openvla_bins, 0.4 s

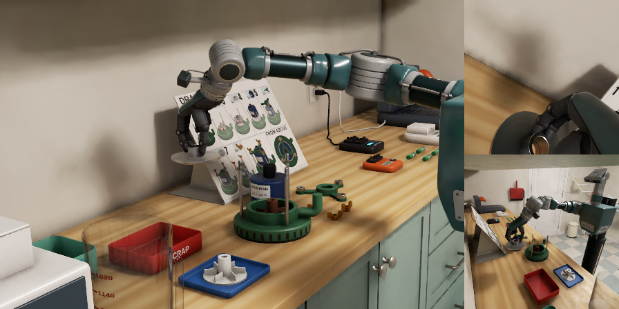R -84 -18 1466, 4 97 24, -67 -15 73, 28, tips 15 24 124, 24 67 125, 6 68 125, -10 43 56, -22 41 51. Camera 523, -3 -97 -25

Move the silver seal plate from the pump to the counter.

124 196 149 128 142 132 35 128 128 128 128 128 128 128 128 128 128 128 128 128 128 128
